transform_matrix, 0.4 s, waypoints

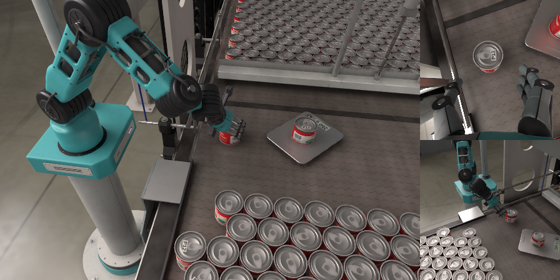R 507 20 111, 15 56 -82, 96 -28 -1, 93, tips 0 -55 122, 19 53 123, 0 54 123, -19 53 123. Camera 569 -644 726, -11 69 -71, 99 15 -1
matrix: 0.235 0.960 0.150 0.507 0.782 -0.279 0.558 0.020 0.577 -0.014 -0.816 0.111; gripper: 0.093; thumb: 0.000 -0.055 0.122; index: 0.019 0.053 0.123; middle: 0.000 0.054 0.123; ring: -0.019 0.053 0.123

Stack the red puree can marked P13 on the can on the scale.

matrix: 0.258 0.951 0.169 0.507 0.775 -0.308 0.551 0.041 0.576 -0.011 -0.817 0.108; gripper: 0.094; index: 0.019 0.052 0.123
